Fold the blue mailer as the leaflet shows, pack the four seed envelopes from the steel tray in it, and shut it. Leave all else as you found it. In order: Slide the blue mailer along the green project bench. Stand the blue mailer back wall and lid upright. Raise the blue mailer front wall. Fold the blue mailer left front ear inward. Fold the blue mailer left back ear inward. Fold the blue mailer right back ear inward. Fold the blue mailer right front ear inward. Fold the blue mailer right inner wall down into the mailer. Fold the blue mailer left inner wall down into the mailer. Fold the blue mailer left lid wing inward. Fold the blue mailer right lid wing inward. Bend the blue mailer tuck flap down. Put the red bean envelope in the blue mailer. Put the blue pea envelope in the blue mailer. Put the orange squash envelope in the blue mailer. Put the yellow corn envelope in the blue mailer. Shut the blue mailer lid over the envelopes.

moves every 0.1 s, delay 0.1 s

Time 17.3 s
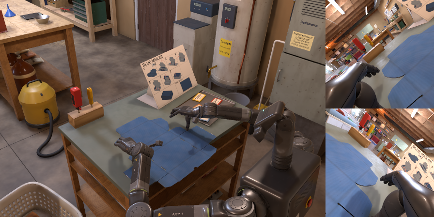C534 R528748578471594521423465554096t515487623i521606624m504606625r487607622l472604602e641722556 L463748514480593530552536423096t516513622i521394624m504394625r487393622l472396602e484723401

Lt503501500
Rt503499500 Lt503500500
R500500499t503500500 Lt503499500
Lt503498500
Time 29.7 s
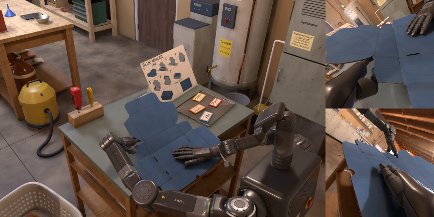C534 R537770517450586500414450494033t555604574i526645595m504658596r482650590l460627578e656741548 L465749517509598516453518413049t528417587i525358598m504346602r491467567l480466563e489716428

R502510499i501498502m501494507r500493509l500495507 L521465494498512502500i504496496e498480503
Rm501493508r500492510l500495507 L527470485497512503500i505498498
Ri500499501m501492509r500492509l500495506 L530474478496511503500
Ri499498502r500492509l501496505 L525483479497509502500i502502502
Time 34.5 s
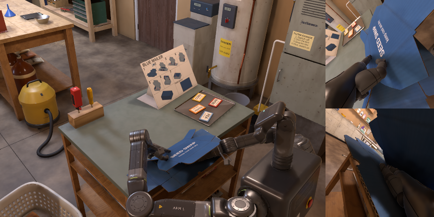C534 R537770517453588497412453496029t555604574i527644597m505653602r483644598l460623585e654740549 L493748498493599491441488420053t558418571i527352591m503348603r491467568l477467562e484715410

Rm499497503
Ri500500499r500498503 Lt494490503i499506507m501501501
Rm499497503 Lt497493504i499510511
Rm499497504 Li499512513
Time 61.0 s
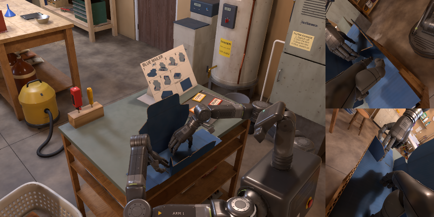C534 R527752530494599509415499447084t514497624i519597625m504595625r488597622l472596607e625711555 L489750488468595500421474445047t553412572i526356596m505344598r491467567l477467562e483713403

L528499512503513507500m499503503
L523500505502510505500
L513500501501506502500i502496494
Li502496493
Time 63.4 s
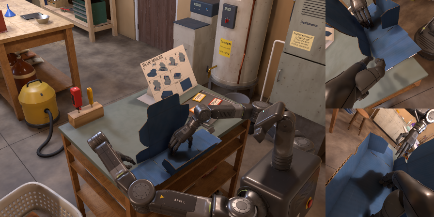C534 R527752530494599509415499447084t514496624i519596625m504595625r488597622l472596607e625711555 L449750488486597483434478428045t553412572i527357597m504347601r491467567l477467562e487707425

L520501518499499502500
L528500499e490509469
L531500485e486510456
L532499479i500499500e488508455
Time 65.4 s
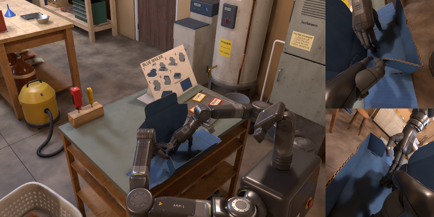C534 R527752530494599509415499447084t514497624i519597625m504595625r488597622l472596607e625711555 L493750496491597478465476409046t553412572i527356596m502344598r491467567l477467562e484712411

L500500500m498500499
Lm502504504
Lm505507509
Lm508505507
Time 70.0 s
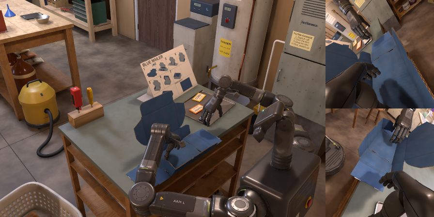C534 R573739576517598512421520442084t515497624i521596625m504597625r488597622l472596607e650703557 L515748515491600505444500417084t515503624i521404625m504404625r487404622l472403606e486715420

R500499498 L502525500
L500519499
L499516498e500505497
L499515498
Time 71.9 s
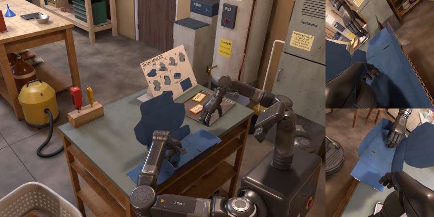C534 R572739576517598512421520442080t517509625i521600625m504606625r487587622l471591609e649703557 L515753515492599507444501417084t515503624i521404626m504404625r487404622l472403606e486718419

Rt504536495i503517494m501518495r498483498l498484504
Rt505538486i503515492m501517493r500483497l499484502 Lt503496501
Rt506538481i502513492m500517492r502484496l502484501
Rt505532477i501512492m500515492r502485495l504485500 L499515498
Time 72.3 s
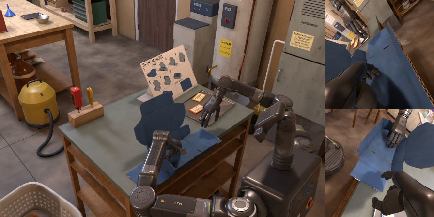C534 R572739576517598512421520442059t522549617i524620617m505626618r486569620l469572613e649703557 L515752515492599507444501417084t515503624i521404626m504404625r487404622l472403606e486718419

Rt504526477i501513491m500510495r502485494l505486498
Rt503519480i501512490m500508496r502486493l505486497 Li500497499
Ri501509492m500506497r502487492l505486496
Ri501505495m500506497r502487491l505487495
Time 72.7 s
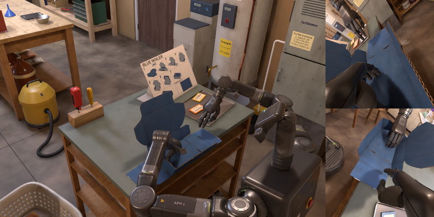C534 R572739576517598512421520442042t528581590i526636606m505641611r488550613l475554611e649703557 L515752515492599507444501417084t515503624i521404625m504404625r487404622l472403606e486718419

Rt497501498i501505494m500505496r501488490l504491496
Ri501505494m500505496r502489490l503494497 Lt503496501
Ri500505494m500505497r501490489l502496497
Rr501491488
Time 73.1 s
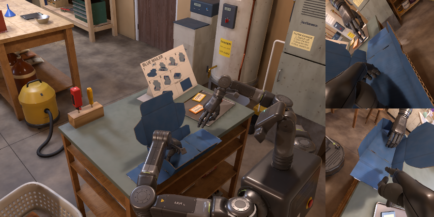C534 R572739576517598512421520442045t525583587i526639602m505648606r490535601l479541606e649703557 L515753515491599507444501417084t515503624i521404625m504404625r487404622l472403606e486718419

Rt500499501i500505494m500504497r501492488l502499498
Rt500499501i501505494m500503497r501494489l502499498
R499500501t500500499r501497492l503499497 Lt503495501
R490507511501500499500i500502497r500499494l503499497 Li500497500
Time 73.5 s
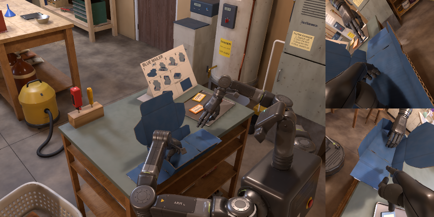C534 R572739576517598512421520442051t525583588i527645596m505653603r491526586l479537602e649703557 L515753515491599507444501417084t515503624i521404625m504404625r487404622l472403606e486718419

R478517526i500499500r500501495l503499497e466500502
R468525536501500498500i500498502r500501495l503499497e450501500
R466526537501500498500t500499501r500501495l504499497
R469521521502500498500r500502495l504502498
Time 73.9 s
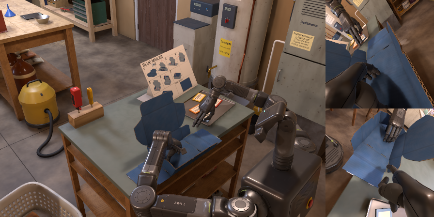C534 R564745586518598512421522443051t525583586i527644596m505653602r492527579l480531596e633704557 L515752515491599507444501417084t515503625i521404626m504404625r487404622l472403606e486718419

R475514500t499498503r500502496l504503499
R488506481t499497504r500502496l504503499
R502502470t499496505r499502496l504503499
R513498467t499496506i501502497r499502496l504503498
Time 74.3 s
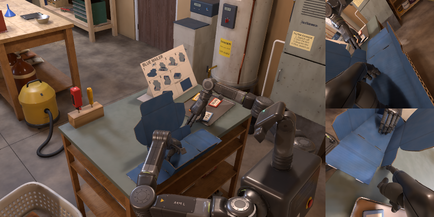C534 R556750585520597514422524443053t524580590i526643597m505653602r492529573l481530592e631706556 L515752515492599507444501417084t515503625i521404626m504404625r487404622l472403606e486718419

R515496465t499496506i501502498r499502496l504503498e535499503
R512493463t499497505i502502498r500503496l504502498
R507491461499501500500t502499501i502501499r500502497l504501497
R503490461499503500500t504506491i503499501l502499496 Lt503496500i500498499
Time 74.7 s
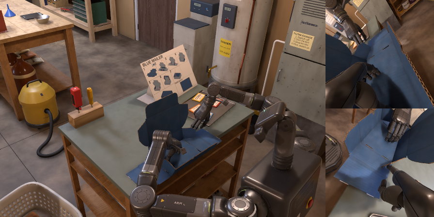C534 R562748571520597515421524443057t524577597i526645595m505653602r491533568l483531590e642705557 L515752515492599507444501417084t515503625i521404626m504404625r487404622l472403606e486718419

R498491461499504500500i503498501l501499496
R492494464500507500500l501499496
R485497466500510500500i500499500m500501499l501499495
R478501471500514500500i498501500m501502497l502499495 Li500498500
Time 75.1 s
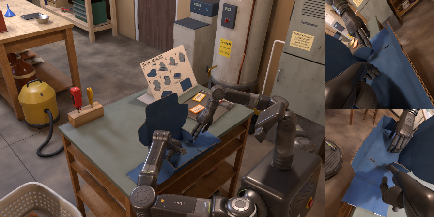C534 R561746557521597513417524449049t528583588i529643597m504652603r491533566l482530585e644704557 L515753515492599507444501417084t515503624i521403625m504404625r487404622l472403606e486718419

R474504475499516500500m501503496l502500495e484496500 Lt503495501
R472506482499517500500m501504495l501500496
R472507488500516500500t499500500m501504495l503501496
R480506494500512500500t497500500m500502497l503501496 Li500499501
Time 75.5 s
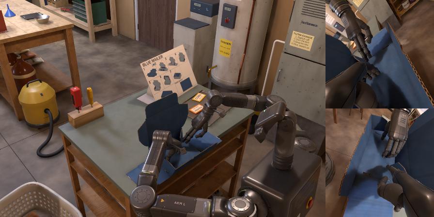C534 R552747548523597508409524468051t528584588i527644597m505655600r491533566l484530580e637703557 L515753515491599507444501417084t515503624i521403625m504404625r487404622l472403606e486718419

R490504498m498500501l503501496 Lt504495502
Rt498500499m497497504
Rt499500500m496494507l502501496
Rt500499501m496492509 Lt503497501i501497499l500497499
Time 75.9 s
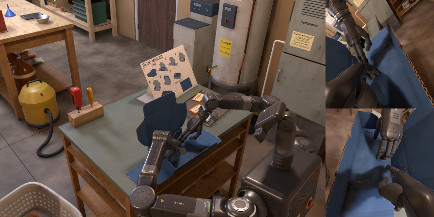C534 R548748546523597506406524475050t525584587i527644597m504654601r491534566l484530578e635704557 L515752515492599507444501417084t515502625i521404626m504404625r487404622l472403606e486718419

Rt501499500m498494506l502501496 Lt501494501i501500500m500502500l500500501
Rt503499499m500498502l501500495 Lt501487501i500504501m500504500
R500500501t502500498m503504495 Lt501479501i500509501m500506500
R500501501t501500499m505509489l501500495 Lt501480501i500508501m500504500
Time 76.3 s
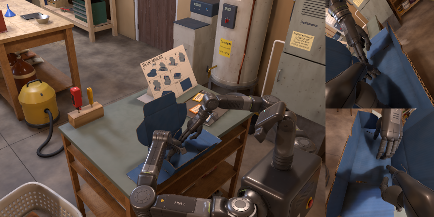C534 R548748547523597506406524475048t527583587i527644597m502648608r491533566l482530574e636704557 L515752515492599507444501417082t515502625i521404626m504406625r487404622l472403606e486718419

Rt500500501m506510488l501501496 Lt501482501i500508501m500501500
Rm504511486l501501496 Lt501486501i500507501m500499500
Rt500500501m500507491l501502496 Lt501491500i500505500m500497500
Rm494501499l501502496 Lt501494500i500503500m500497500
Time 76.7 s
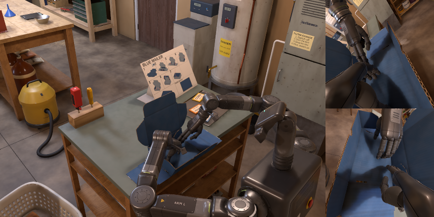C534 R548749547523597506406524475054t527583587i527644597m509660593r491533566l481530569e636704557 L515752515491599507444501417081t514502625i521403626m504408625r487404622l472403606e486718419

Rm490492511l501502496 Lt501495500i500502500m500497500
Rm487489514l501502496 Lt501496501
R500500501m490491510l500502496 Lt501497501
R510497504500495500500m495501498 Lm500499500
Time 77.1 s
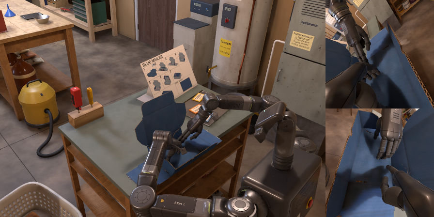C534 R548749547523597506406524474049t527583587i527644597m499651605r491533566l481533564e636704557 L515753515492599507444501417083t514503624i520404625m504405625r487404622l472403606e486718419

R523493510500487500500m503506493 Lt501498500
R532492518500481500500m511506493l501500500
R532494524500480500500m514506493
R528498531498484501500m508505493 Lt501498501i501500500
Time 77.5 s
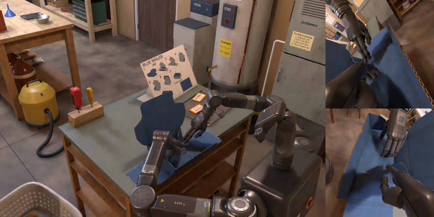C534 R557746551521597511412524459050t527583587i527644597m504652604r491533567l480534563e644704557 L515753515492599507444501417084t514504624i520404625m504405625r487404622l472403606e486718419

R524502537497487504500m500505494e517504500 Lm500499500
R516508540495491508500m495501498e516507499
R507513540492494512500
R491516541491496514500
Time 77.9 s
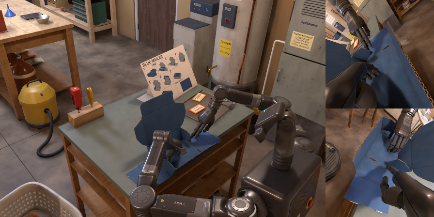C534 R565748565513599509419515444051t527583587i527644597m506655601r491533567l480534563e649707557 L515753515492599507444501417084t514504624i521404625m504404625r487404622l472403606e486718419

R477518542491498514500
R468518540492499512500m500503496
R467516536493500510500
R468514529494500509500
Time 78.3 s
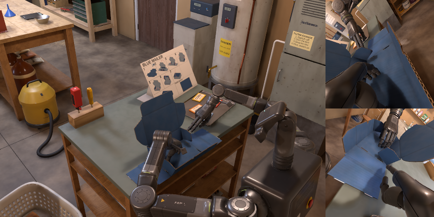C534 R556754580495600496419494441050t527583587i527644597m505654602r491533567l480534563e636714557 L515753515492599507444501417084t514504624i521404625m504404625r487404622l472403606e486718419

R468508509
R468501489499500502500
R468495477501499500500e487497498
R471494475501498500500e490496498
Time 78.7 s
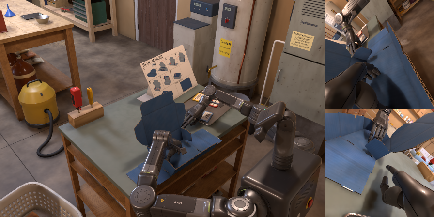C534 R542757581489599491420486441051t527583587i527644597m505654601r491533567l480534563e624715554 L515753515492599507444501417084t514504624i521404625m504404625r487404622l472403606e486718419

R478493477501498500500e495496499
R488491479500498500500
R499489480
R507488482
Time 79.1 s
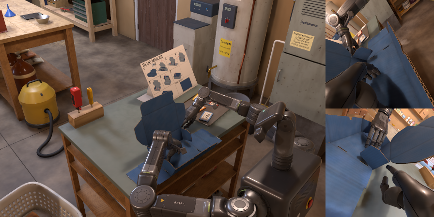C534 R537754573489599491422486439051t527583587i527644597m505654601r491533567l480534563e624714554 L515753515492599507444501417084t514504624i521404625m504404625r487404622l472403606e486718419

R511490484i499500499
R511491486i499503496
R507496491i500504494
Ri501502496
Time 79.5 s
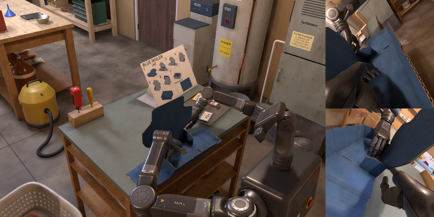C534 R541751568489599492422486439051t527583587i525644596m505654601r491533567l480534563e631714556 L515753515492599507444501417084t514504624i521404625m504404625r487404622l472403606e486718419

Ri504500499
Ri506498502
Ri507497504
R498500503i508495507
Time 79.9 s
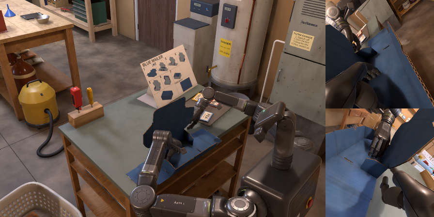C534 R541751568489599491421486440051t527583587i527644596m505655601r491533567l480534563e631714556 L515753515492599507444501417084t514504624i521404625m504404625r487404622l472403606e486718419

R496502511i507495507
R501505521i505495506
R511504527501500501500i499499501
R522503531501502500500i495503497
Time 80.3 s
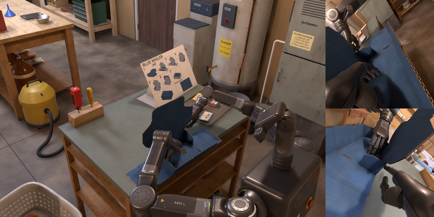C534 R541752574489599491422486440048t527583587i533639602m505655601r491533567l480534563e628714555 L515753515492599507444501417084t514504624i521404625m504404625r487404622l472403606e486718420

R530503533500503500500i495506494e511496502
R538500524502503497500i497505494
R547494507506503492500i498504495
R552489488509502487500i499500499
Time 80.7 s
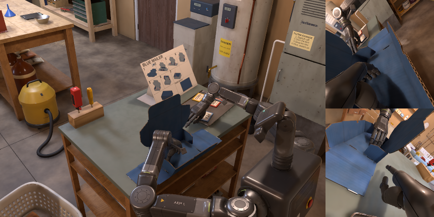C534 R556752583493600494419491442051t527583587i527644596m505655601r491533567l480534563e637712557 L515753515492599507444501417084t514504624i521404625m504404625r487404622l472403606e486718419

R554488479509503486500
R552490473507503488500i500499501
R549493468505504490500m500501498e556490491
R546495463504504492500e553491488
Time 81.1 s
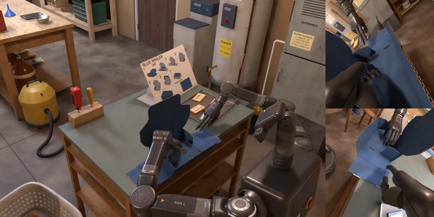C534 R577748575508600506417510446051t527583587i527643597m505655601r491533567l480534563e659708556 L515753515492599507444501417084t514504624i521404625m504404625r487404622l472403606e486718419

R545495460504504493500e551492485
R543497458503503493500m500503496
R539500455502502494500
R532503453501502495500
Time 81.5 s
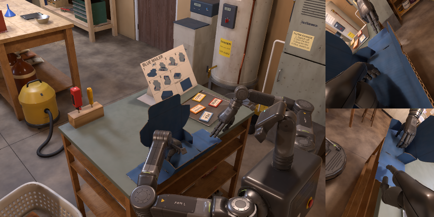C534 R594747560516598511416520450050t527583587i527643597m505654602r491533567l480534563e678706550 L515753515492599507444501417084t514504624i521404625m504404625r487404622l472403606e486718419

R524507452501501496500m500502497
R508507459501500497500
R490505470
R475501488
